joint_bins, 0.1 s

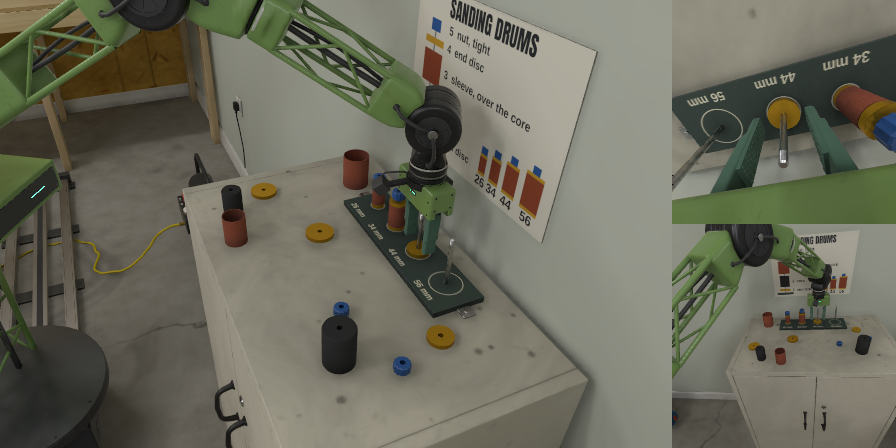R joints 0 54 66 0 60 -33, 1067 5 36, 0 0 -100, -55 84 0, 53. Torso joints 618. Base. Camera 1049 -810 656, -13 80 -59, 98 17 1

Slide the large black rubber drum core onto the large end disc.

128 124 126 128 134 128 131 128 128 128 128
